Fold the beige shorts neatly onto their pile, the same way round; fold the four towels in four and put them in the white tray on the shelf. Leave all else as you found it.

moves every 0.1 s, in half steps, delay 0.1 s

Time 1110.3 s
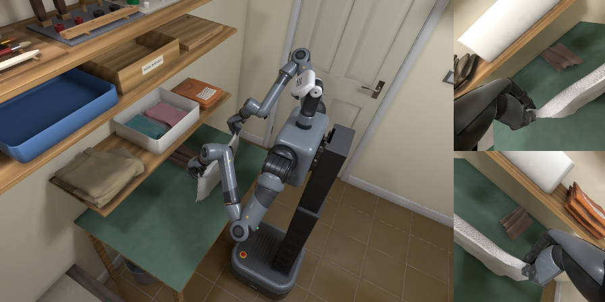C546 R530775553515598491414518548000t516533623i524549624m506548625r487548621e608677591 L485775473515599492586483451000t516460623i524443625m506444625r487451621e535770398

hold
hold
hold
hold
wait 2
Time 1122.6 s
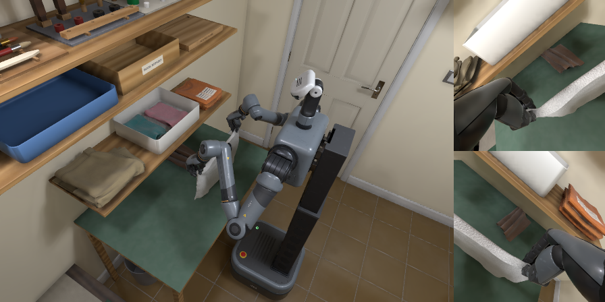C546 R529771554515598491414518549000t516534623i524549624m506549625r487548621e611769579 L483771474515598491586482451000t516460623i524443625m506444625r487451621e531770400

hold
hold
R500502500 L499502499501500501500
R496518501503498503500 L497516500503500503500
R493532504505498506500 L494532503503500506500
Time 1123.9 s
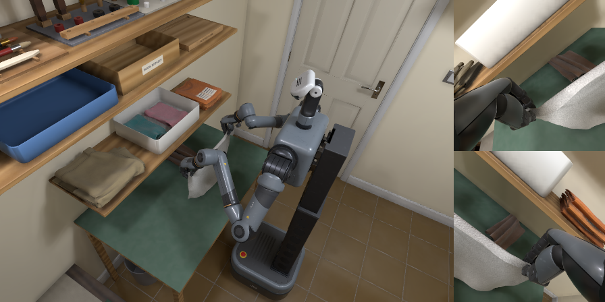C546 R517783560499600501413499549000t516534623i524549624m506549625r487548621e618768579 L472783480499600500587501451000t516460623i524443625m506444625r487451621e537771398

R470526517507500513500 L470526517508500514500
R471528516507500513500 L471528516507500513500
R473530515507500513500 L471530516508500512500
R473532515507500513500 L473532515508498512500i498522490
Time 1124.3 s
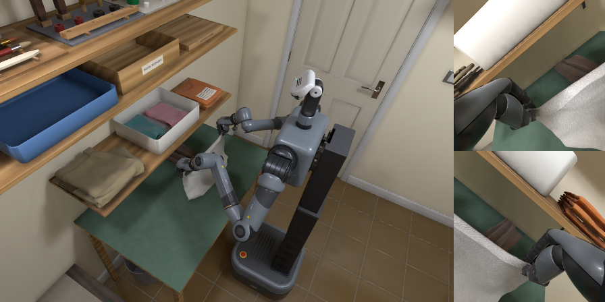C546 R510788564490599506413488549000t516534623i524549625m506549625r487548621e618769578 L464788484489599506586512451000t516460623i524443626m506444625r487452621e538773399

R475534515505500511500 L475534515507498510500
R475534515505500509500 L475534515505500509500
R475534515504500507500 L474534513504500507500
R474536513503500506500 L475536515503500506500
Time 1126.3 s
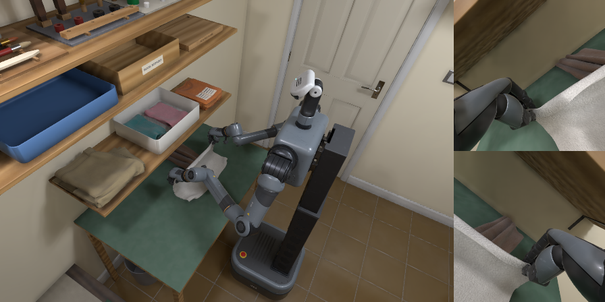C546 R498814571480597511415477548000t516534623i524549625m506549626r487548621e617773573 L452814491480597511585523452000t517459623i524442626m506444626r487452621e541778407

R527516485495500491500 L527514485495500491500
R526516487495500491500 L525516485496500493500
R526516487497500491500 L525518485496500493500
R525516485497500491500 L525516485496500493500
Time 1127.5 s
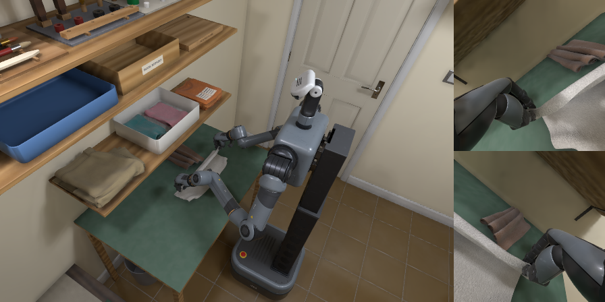C546 R507820566489599506414488549000t516534623i524549625m506549626r487548621e622773572 L461820486489599506586513451000t516459623i524442626m506444625r487452621e546777402

hold
hold
R507474496499500499500 L509474495497500497500
R516448491496500496500e504486519 L516448491496500493500
R520438489496500493500 L520438489496500493500
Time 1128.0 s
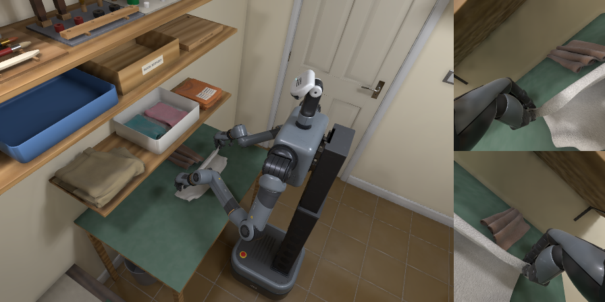C546 R508816566490599505414489549000t516534623i524549625m506549626r487548621e622773572 L462816485490599505587511451000t516459623i524443626m506444625r487452621e545777401

R519438491496500493500 L520440489496502493500
R519438491496500493500 L519440488495502491500
R517440489496500493500 L519438488495500491500
R519440488495500491500 L519438488495500491500
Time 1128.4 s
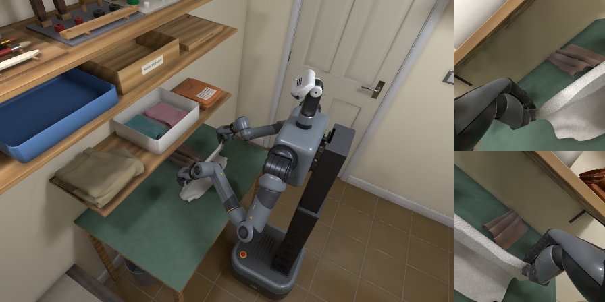C546 R513803563495600502413494549000t516534623i524549625m506549625r487548621e623771576 L467803483496600502587505450000t516459623i524443626m506444625r487452621e543774398

R520438489495500491500 L520440489495500491500
R520438489496500490500 L520440489495500491500
R520440489496500490500e481490515 L519438488495500491500
R519440491495500491500e478490515 L519440488495500491500
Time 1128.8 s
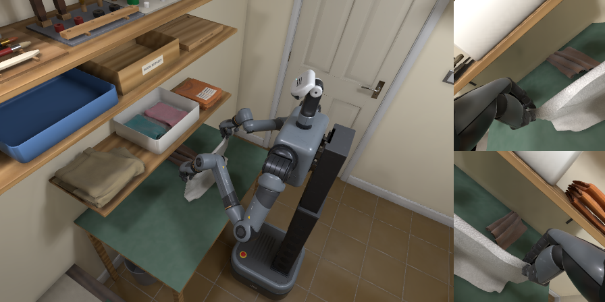C546 R517790561501600499413501549000t516534623i524549625m506549625r487548621e620769578 L471790480501600499587498451000t516459623i524443626m506444625r487452621e539772398

R519440491495500491500 L517440489495500491500m500512494
R516438491 L516438491
R516438491499500496500 L514438492497500497500
R516438491 L513438491497500497500
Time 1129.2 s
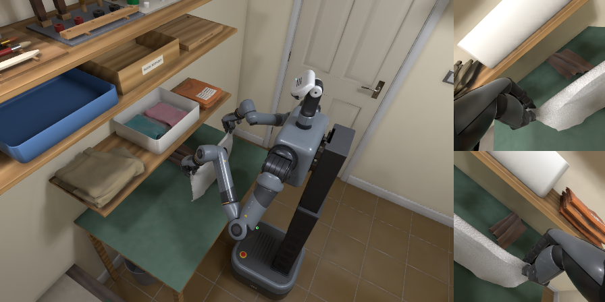C546 R521777559505600496413506549000t516534623i524549624m506549625r487548621e615768580 L475777478506600497587493451000t516460623i524443625m506444625r487452621e534771399

R514438492 L513438491
R513438493497500497500 L512436492
R511442495e456500494 L510440493499500499500e464484514
R506464497e469504490 L506462497
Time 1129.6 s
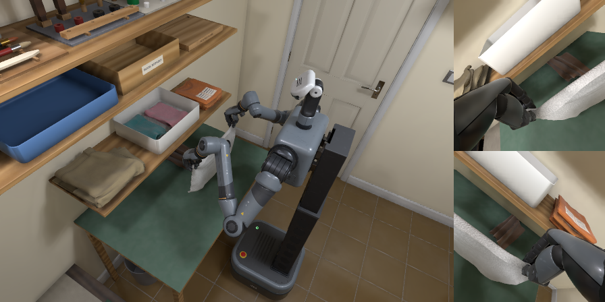C546 R524763557507600495413508549000t516534623i524549624m506549625r487548621e609767581 L478763476507600496587492451000t516460623i524443625m506444625r487452621e528769402

R501488499 L501488499
R500498500
hold
hold
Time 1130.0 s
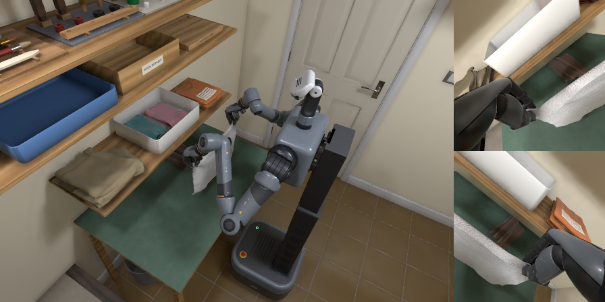C546 R524760557507600495413509549000t516534623i524549624m506549625r487548621e605767580 L479760476508600496587491451000t516460623i524443625m506444625r487452621e524768403

hold
hold
hold
hold
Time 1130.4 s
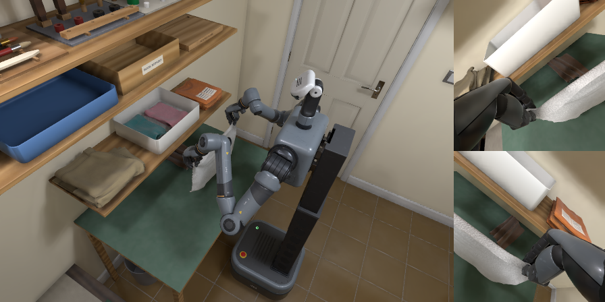C546 R524760557507600495413509549000t516534623i524549624m506549625r487548621e605767580 L479760476508600496587491451000t516460623i524443625m506444625r487452621e524768403

hold
hold
hold
hold
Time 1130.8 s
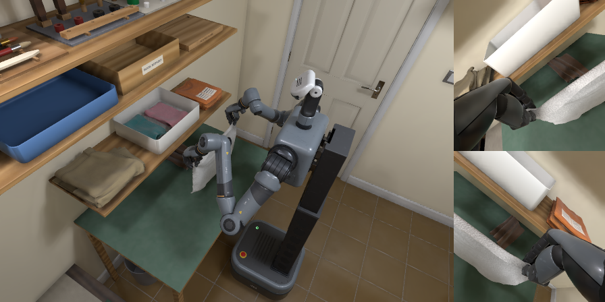C546 R524760557507600495413509549000t516534623i524549624m506549625r487548621e605767580 L479760476508600496587491451000t516460623i524443625m506444625r487452621e524768403

hold
hold
hold
hold
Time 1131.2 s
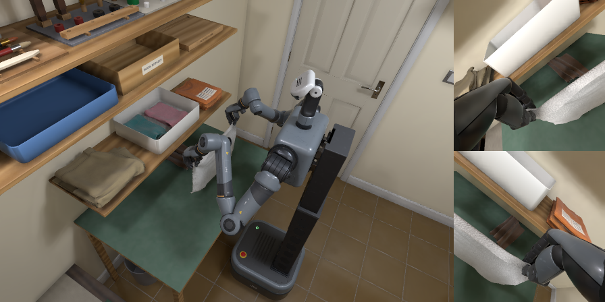C546 R524760557507600495413509549000t516534623i524549624m506549625r487548621e605767580 L479760476508600496587491451000t516460623i524443625m506444625r487452621e524768403

hold
hold
hold
R503504497500506497500e498496504 L503506497499494499500
R504510496499510496500e500492508 L506512497499488496500
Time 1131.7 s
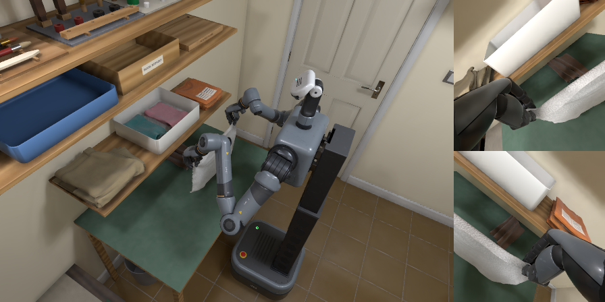C546 R524760557507600495413509549000t516534623i524549624m506549625r487548621e605767580 L479760476508600496587491451000t516460623i524443625m506444625r487452621e524768403

R504514496496512496500e504486516 L507514499497486494500
R504516496496514496500e506480521 L507516499497486494500
R504514496496514496500e505478523 L506514497497486494500
R506512497496514496500e502478523 L507514496497488494500
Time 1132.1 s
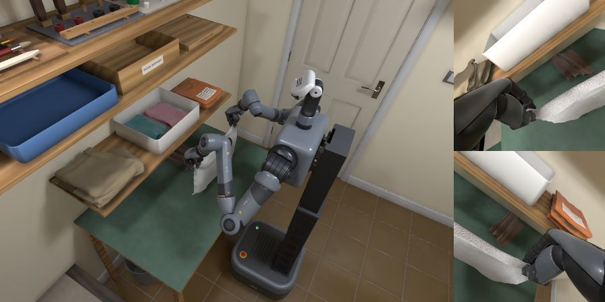C546 R525763556510599492418512556000t516534623i524549624m506549625r487548621e605764583 L480763476512599495591488460000t516460623i524443625m506444625r487452621e525768404

R506514495496514496500e502478520 L507514496499488496500
R506514495497514494500e501478518 L506514497499486496500
R504514496499514496500e499478517 L506514497497486494500
R504514496497514497500e499480517 L507516499497486494500
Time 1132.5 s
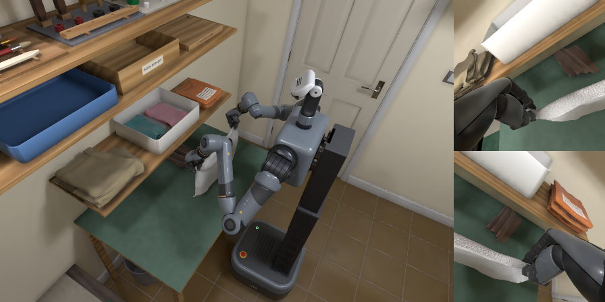C546 R527766555512599489425517565000t516534623i524549624m506549625r487548621e606759587 L482766475516599495594484469000t516460623i524443625m506444625r487452621e526769404

R504514496496512496500e499480517 L507516499497486494500e501502499
R504512496496512496500e498482513 L507514496499486496500e500496492
R503508497e498490507
Re500496503 L501502499
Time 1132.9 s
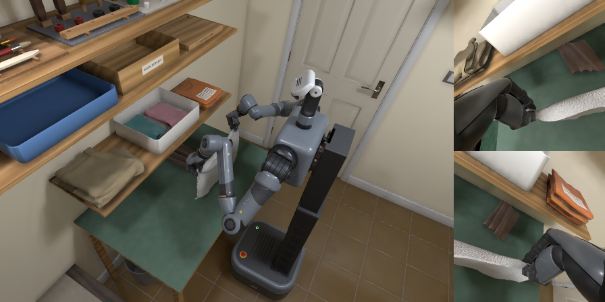C546 R528769554514598486433520571000t516534623i524549624m506549625r487548621e606755591 L483769475520598496596479480000t516460623i524444625m506444625r487452621e527769404

hold
hold
hold
hold
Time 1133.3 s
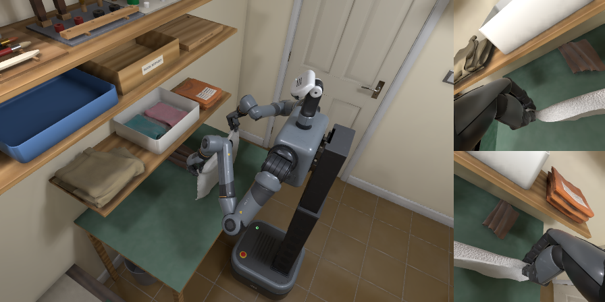C546 R528770553514598485433520572000t516534623i524549624m506549625r487548621e606755591 L483770474520598496596479480000t516460623i524444625m506444625r487452621e527769404

hold
hold
hold
hold
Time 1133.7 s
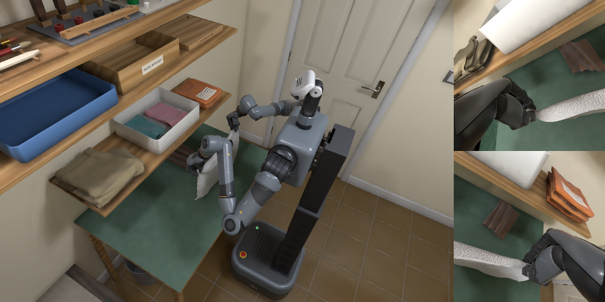C546 R528770553514598485433520572000t516534623i524549624m506549625r487548621e606755591 L483770474520598496596479480000t516460623i524444625m506444625r487452621e527769404

hold
hold
hold
R486498508507498507500 L484498509503502509500
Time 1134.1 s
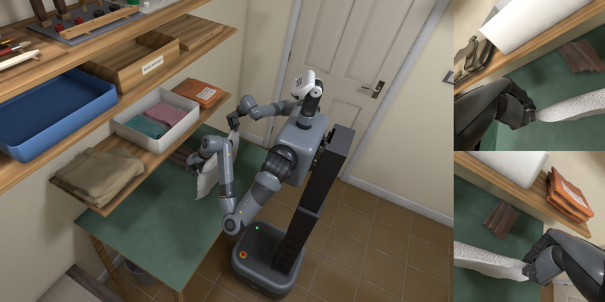C546 R528770554514598485433520572000t516534623i524549624m506549625r487548621e606755591 L483770474520598496596479480000t516460623i524444625m506444625r487452621e527769404

R470498517514496515500 L468498519504506519500
R462500521518494516500 L462500521505506523500
R464500523518494516500 L464502523506506524500
R465498521516494518500 L465500521506508524500
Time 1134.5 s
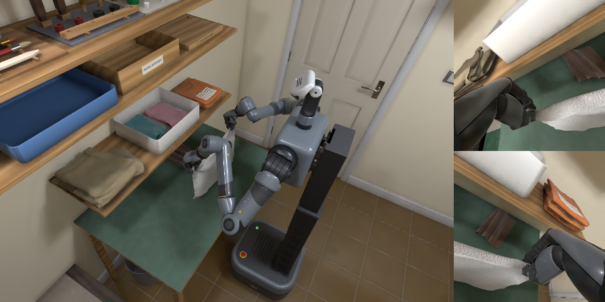C546 R521770557505600496430507571000t516534623i524549624m506549625r487548621e605752593 L476770478507600498597492476000t516460623i524443625m506444625r487452621e525768402

R467500520518494519500 L467500520508508526500
R468504519519492520500 L468504519509508527500
R468508519518492522500 L467508517510508526500
R468512519518492522500 L467512517510506526500
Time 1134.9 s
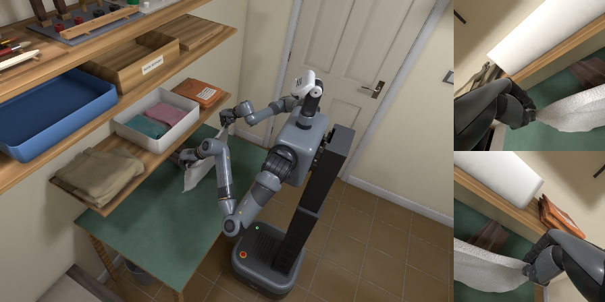C546 R513770562491599509426487567000t516534623i524549624m506549626r487548621e606750594 L468770483488599503595512470000t516459623i524443625m506444626r487452621e526767399

R470514517516492520500 L471514516509506524500
R483508511509496513500 L483508511505504517500
R496502504504498504500
L500500500
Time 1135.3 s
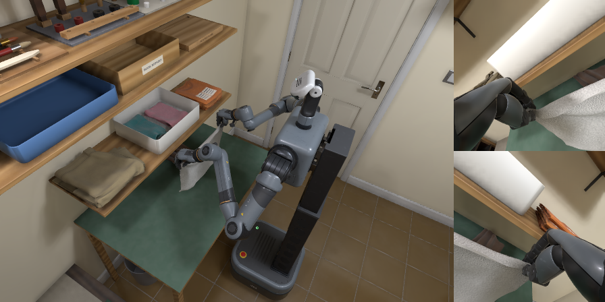C546 R508772566479596517426473562000t516535623i524549625m506549626r487548621e609750595 L463772486475596508591527468000t516459623i524443626m506444626r487452621e530767397

hold
hold
hold
R501522499 L501520499501502499500
